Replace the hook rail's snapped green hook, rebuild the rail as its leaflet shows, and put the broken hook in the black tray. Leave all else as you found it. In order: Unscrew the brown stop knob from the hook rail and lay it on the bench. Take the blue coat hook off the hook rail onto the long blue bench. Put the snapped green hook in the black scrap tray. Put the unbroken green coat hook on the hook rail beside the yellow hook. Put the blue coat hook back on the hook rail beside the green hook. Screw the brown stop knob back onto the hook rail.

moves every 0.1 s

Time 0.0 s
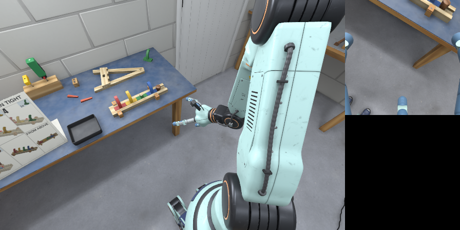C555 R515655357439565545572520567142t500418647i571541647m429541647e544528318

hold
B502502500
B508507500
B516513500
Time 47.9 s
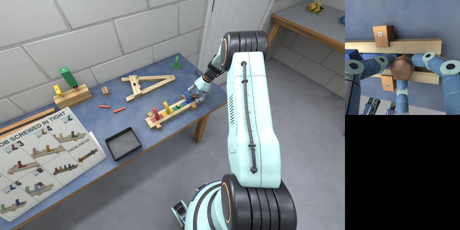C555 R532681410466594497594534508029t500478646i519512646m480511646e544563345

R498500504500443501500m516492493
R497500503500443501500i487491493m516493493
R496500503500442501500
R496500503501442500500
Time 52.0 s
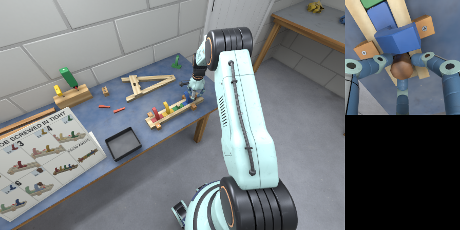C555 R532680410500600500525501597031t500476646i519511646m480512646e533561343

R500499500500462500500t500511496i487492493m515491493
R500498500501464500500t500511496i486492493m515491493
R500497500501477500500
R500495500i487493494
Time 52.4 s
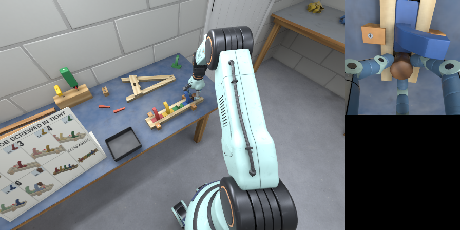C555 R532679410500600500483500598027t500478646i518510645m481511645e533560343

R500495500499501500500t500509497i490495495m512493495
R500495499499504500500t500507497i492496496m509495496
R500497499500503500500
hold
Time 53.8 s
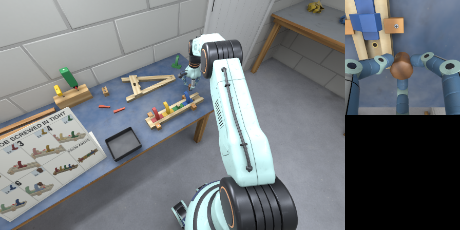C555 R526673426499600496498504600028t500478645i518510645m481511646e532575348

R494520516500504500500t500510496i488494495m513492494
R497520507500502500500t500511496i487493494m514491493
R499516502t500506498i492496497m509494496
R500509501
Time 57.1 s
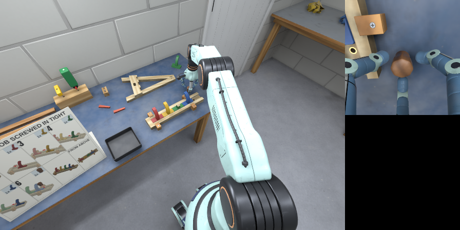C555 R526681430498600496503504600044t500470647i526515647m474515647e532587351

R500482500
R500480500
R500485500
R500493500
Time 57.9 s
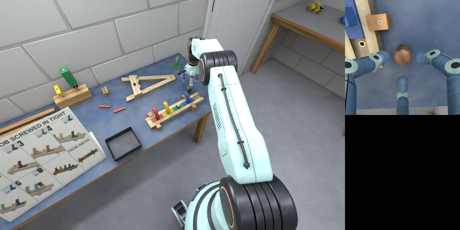C555 R526673430498600496503504600044t500470647i526515647m474515647e532581350

R503484486506503506500
R504483477510505509500
R504489470513506512500
R505492469515507513500
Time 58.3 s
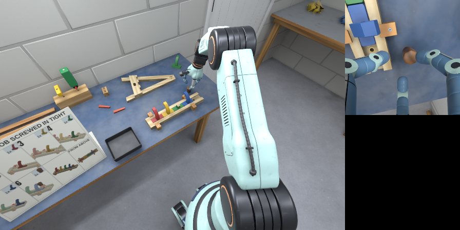C555 R526668421484598511509490599044t500470647i526515647m474516647e535557342

R505496472513508512500
R504499475511508511500
R503500476511507511500
R503501476511507511500
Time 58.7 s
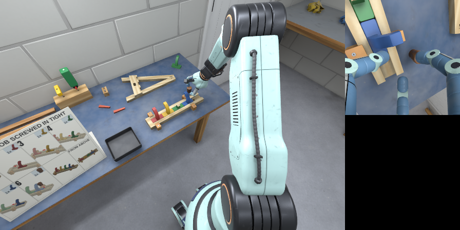C555 R527666411470590532524474594044t500470647i526515647m474516647e539543333

R503502477511508511500
R502503478510508511500
R500504478511508512500
R498507478514510515500
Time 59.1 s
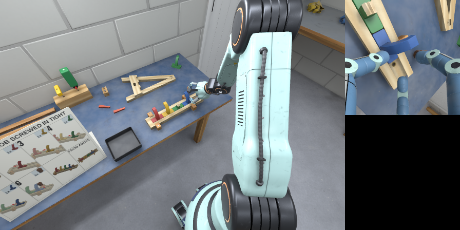C555 R527667401460577551540465585044t500470647i526515647m474515647e543540331

R498510481516510515500
R497512491513507512500
R495511500508504508500
R496507502
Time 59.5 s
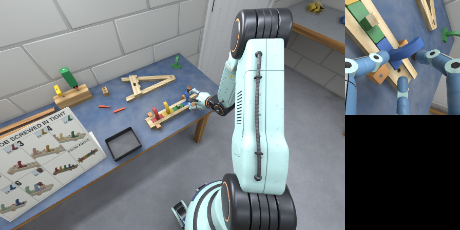C555 R526671396455558568556460572044t500470647i526515647m474516647e545549337

R498502501502500501500
hold
hold
Rt500502500i514508500m501499500
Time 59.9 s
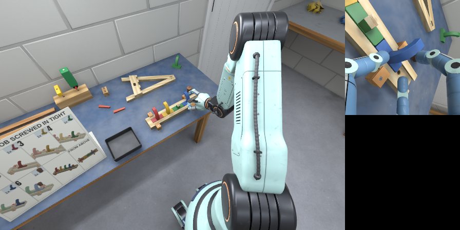C555 R525671397455557569556459572044t500470647i526515647m474515647e545550338

Ri520511502
Ri520511502
Ri519511499
hold
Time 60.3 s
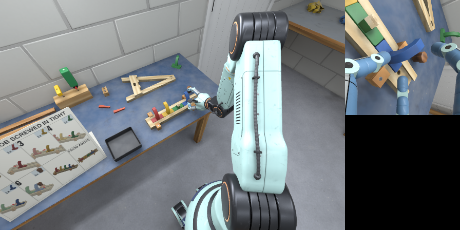C555 R525671397455557569556459572060t500472647i549528648m475515647e545550338

Ri508505498
hold
hold
hold
R497506505
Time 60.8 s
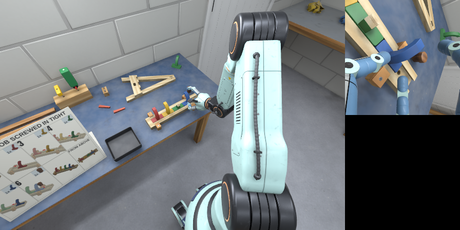C555 R525671397455557569556459572064t500472647i554531647m475515647e545550338

R493513511
R492515513499499500500
R493513512
R494511508
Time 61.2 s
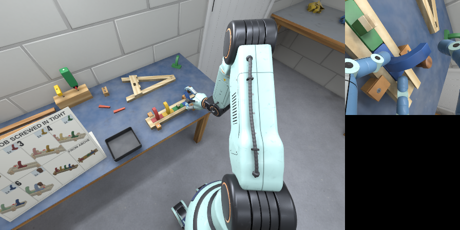C555 R522677402454557568556460572064t500472647i554531647m475515647e543556341

R495509506
R498505504
R500501501
hold
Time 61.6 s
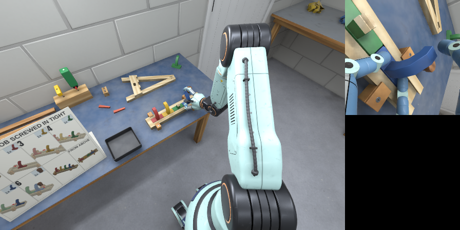C555 R521679403454557568556459572064t500472647i554531647m475515647e542558342

hold
hold
hold
Rt500511500m510494500
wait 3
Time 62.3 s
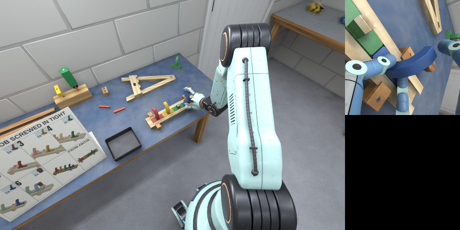C555 R521679403454557568556459572051t500481647i554531647m484510647e542558342

hold
Rt500502499m503498499
Rt500503499m503497498
Rt500504498m504496497
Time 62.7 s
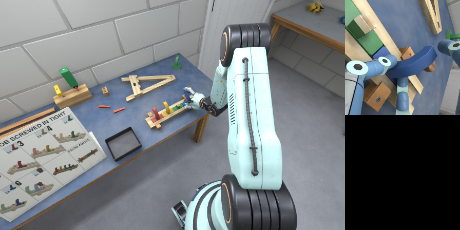C555 R521679403454557568556459572050t500482647i554531647m485509647e542558342

Rt500505498m504496497
Rm504496497
Rm504495497
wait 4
R501500500
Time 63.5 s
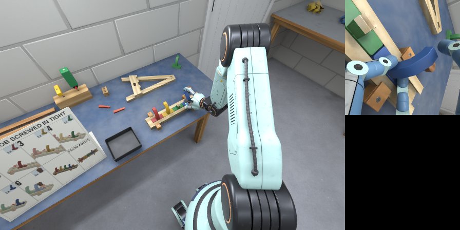C555 R521679403454557568556459572049t500483646i554531647m485509646e542558342

hold
hold
hold
R508500505501500499500
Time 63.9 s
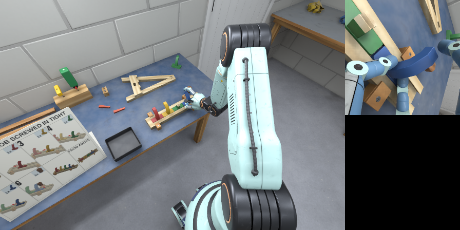C555 R522679404454557568556459572049t500483646i554531647m485509646e543558342

R516499511501500498500
R522499515501500497500
R524500516502500497500
R523500515502500497500
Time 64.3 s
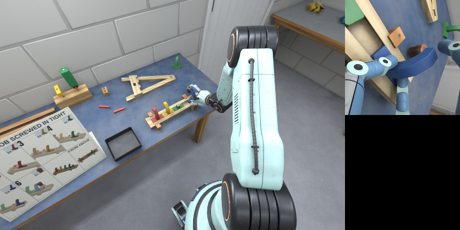C555 R531679410456558569554455571049t500483646i554531647m485509646e548559343

R520499513502500497500
R518499512502500497500
R517499512502500497500
R516499512
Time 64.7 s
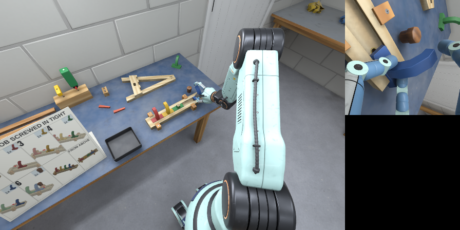C555 R539679416458557570552451570049t500483646i554531647m484509646e552561343

R516499510501501499500
R515499510
R514499510500500500500
R515499511
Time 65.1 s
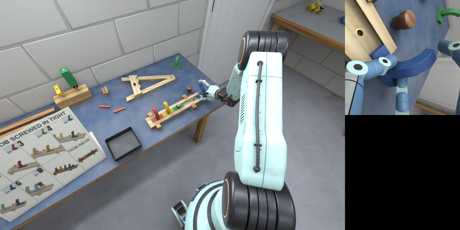C555 R546679420459557571552451570049t500483647i554531647m484508646e556563343

R516499511499500501500
R514500509499500502500
R512500508
R507500505
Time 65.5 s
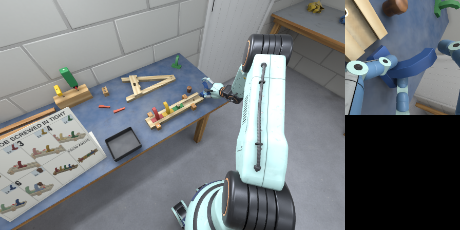C555 R552679424458557570553452571049t500483646i554531647m485509646e560565344

hold
hold
hold
hold
R499496507499502502500
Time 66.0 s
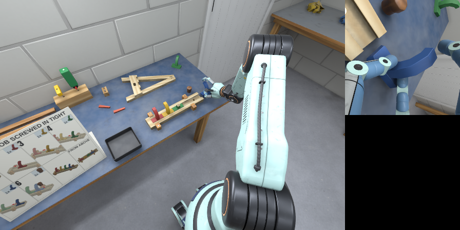C555 R552679425458557570553453570049t500483646i554531647m485509646e560565344

R497493516498505503500
R494495530498506503500
R493499540498507503500
R495506536498507503500
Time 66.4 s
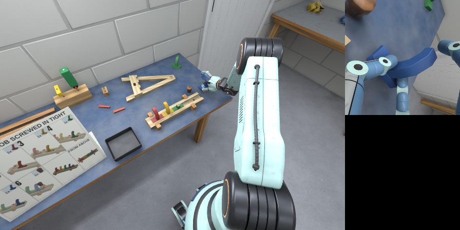C555 R550677438461558572562458567049t500483646i554531647m485509646e557568345

R496511524499506503500
R498513511
R500512503
R500507500500501500500
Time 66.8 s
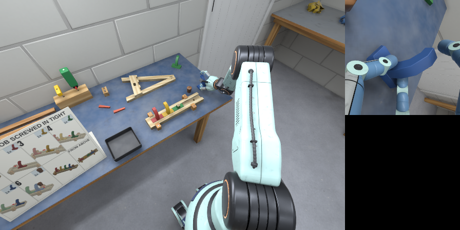C555 R549683443463558573565460564049t500483646i554531647m485509646e556575348

hold
hold
R500500500
Rt500488500m490506500
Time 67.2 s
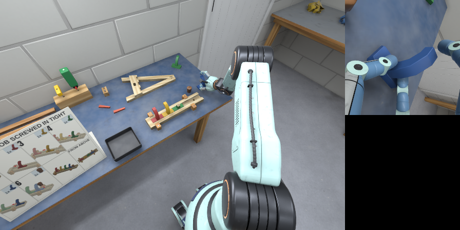C555 R549683443464558573565460564049t500483646i554531647m485509646e556575348

Rt500485498m491505498
Rt500488497
Rt500492499m493504500
Rt500500502m497502502
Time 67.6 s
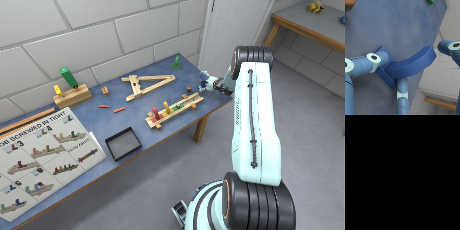C555 R549683443464558573566460564066t500468645i554531647m475514644e556576348

Rt500502502m499501502
hold
Rt500502500m501499501
hold
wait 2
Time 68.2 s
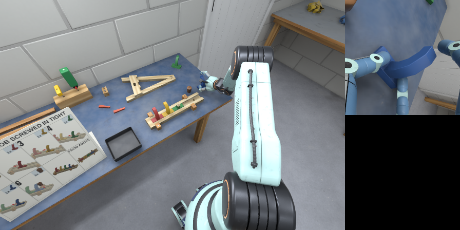C555 R549683443464558573566460564064t500471646i554531647m475514647e556576348

R502494491499501500500
R503488481497501500500
R499483469496501500500
R493481461496502500500
